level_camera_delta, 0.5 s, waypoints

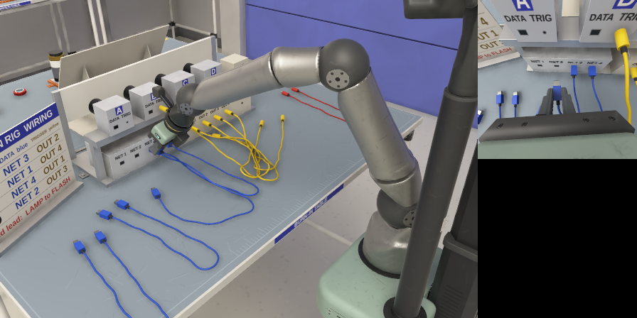R -230 642 1054, -50 79 35, 58 0 82, 15. Base. Camera 752, -1 54 84, 100 2 0

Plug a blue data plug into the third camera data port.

R547417575500508500485
